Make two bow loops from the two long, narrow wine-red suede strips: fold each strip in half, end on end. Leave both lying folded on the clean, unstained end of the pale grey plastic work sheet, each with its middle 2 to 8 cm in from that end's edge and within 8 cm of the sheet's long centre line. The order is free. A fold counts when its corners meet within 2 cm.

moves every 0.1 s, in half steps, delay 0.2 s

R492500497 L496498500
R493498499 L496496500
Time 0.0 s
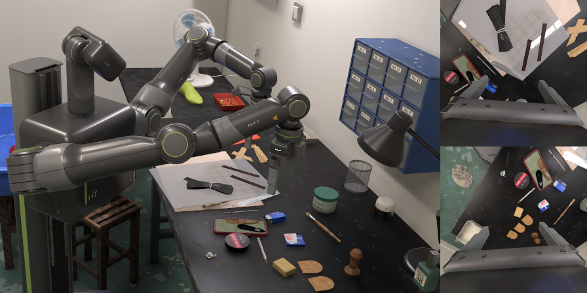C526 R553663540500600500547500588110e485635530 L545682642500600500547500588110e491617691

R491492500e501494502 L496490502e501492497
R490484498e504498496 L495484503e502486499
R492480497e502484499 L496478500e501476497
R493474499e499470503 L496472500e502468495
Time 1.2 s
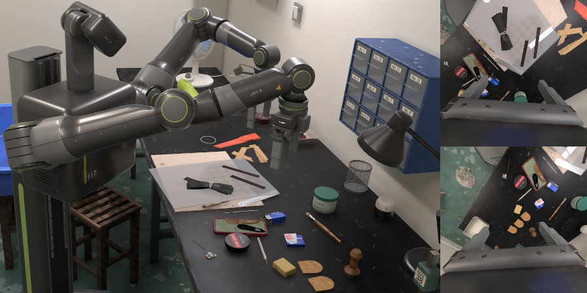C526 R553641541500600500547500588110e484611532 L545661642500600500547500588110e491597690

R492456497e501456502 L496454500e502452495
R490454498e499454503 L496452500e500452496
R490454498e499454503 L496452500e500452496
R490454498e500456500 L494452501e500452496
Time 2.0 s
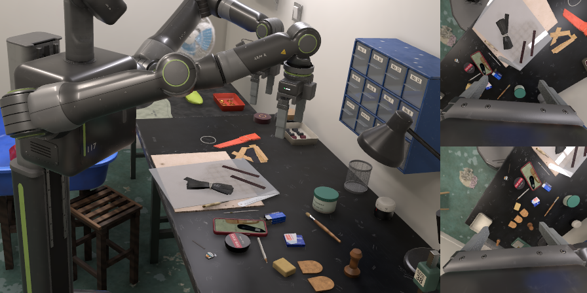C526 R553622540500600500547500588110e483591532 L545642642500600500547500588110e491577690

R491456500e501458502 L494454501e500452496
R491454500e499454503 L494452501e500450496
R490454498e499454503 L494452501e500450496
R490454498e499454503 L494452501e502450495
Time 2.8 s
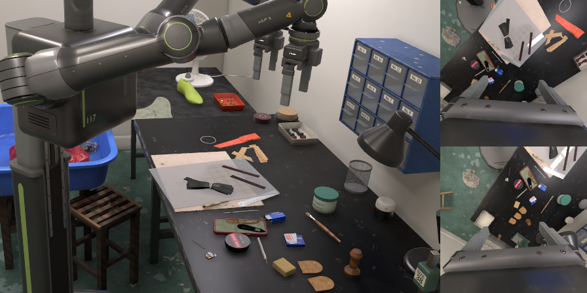C526 R553601540500600500547500588110e483571532 L545620642500600500547500588110e491557690

R490456498e500458500 L494454501e502452495
R490456498e500458500 L495454503e502452495
R490456498e500458500 L495454503e502452495
R488454499e499456503 L494452501e501450493
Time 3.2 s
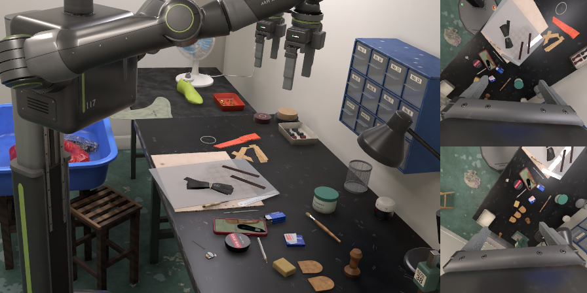C526 R553591540500600500547500588110e484561532 L545611642500600500547500588110e491548690

R488456499e500458500 L496454500e501448493
R489456496e500456500 L494452501e501450493
R489456496e500456500 L494452501e502450495
R488456499e500458500 L494454501e502450495
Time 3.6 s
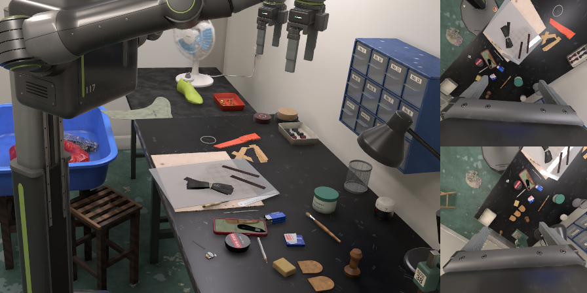C526 R553583540500600500547500588110e484551532 L545602642500600500547500588110e491538690

R488460499e504466498 L494458501e502452495
R490466498e508482494 L494464501e504454496
R490474498e508488494 L494470501e504462496
R489480496e504486498 L496476500e502472495
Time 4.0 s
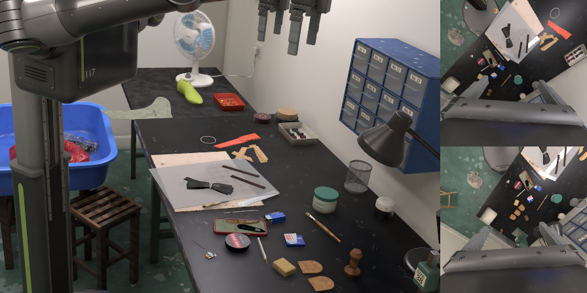C526 R553573540500600500547500588110e485544531 L545593642500600500547500588110e491528691

R487486497e499484503 L496484500e502480495
R488492499 L495490503
hold
hold
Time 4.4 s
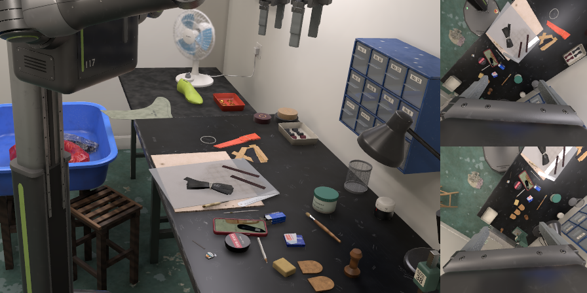C526 R553571540500600500547500588110e485541531 L546590642500600500547500588110e491525691

L494496501
hold
hold
L494498501
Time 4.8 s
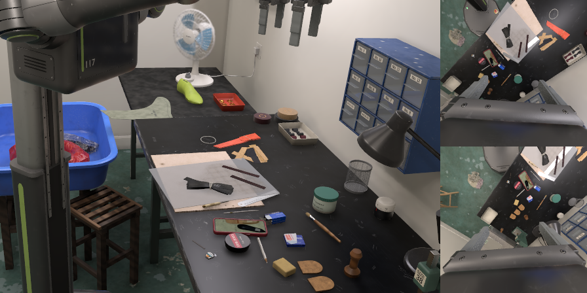C526 R553570540500600500547500588110e484541531 L546590642500600500547500588110e491524691

L496504506500498500500
L500514513500496500500
L504526522499494503500
L509540531500490504500
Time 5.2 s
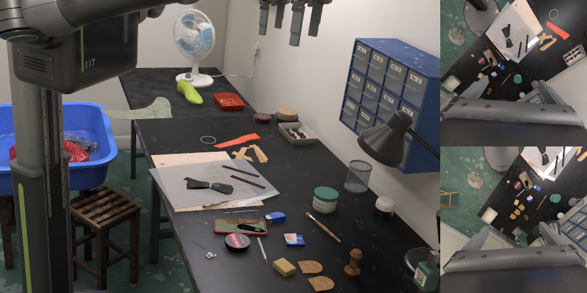C526 R553570540500600500547500588110e484540531 L546592643499600500545500589110e492527692

L511554539500486504500
L508566547501482506500
L504578554502480508500
L498590559503478510500e506580526
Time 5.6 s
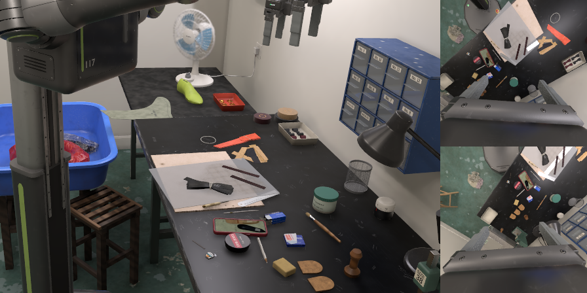C526 R554570540500600500547500588110e484540531 L550606652494600499535503594110e495540697

L489604563504474509500
L483616564505468511500
L479624562505462511500
L479630553505456506500
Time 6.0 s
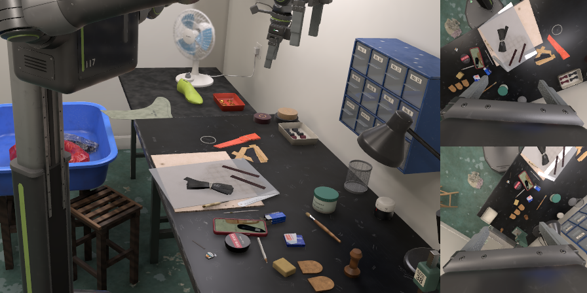C526 R554570540500600500547500588110e485541531 L550627664487599500517502599110e495559702

L482632545506446499500
L487636536508438494500
L491634527506434490500
L492630515505432488500
